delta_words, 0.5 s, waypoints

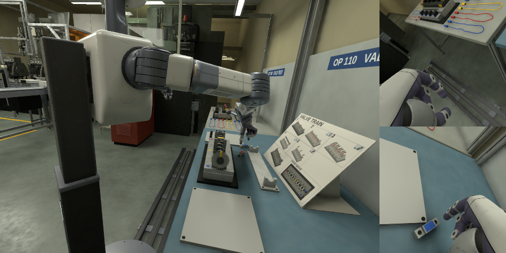R 360 347 978, 1 100 1, 70 -2 71, 55, tips 15 -1 124, 15 95 125, 7 43 74, -10 40 66, -21 39 60. L -164 167 1294, 0 100 0, -52 0 -85, 0, tips 16 -48 121, 21 -80 125, 6 -43 74, -10 -40 66, -22 -39 59. Base. Camera 1270, 2 28 96, 100 -7 0

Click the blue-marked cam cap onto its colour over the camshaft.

R right 13 down 7 away 28 cw 27 tipleft 1t500500500i500500500m500501500r500500500l501500499 L right 0 cw 1 open 1t500500500i500500500m500500500r500500500l500500500 B500500500
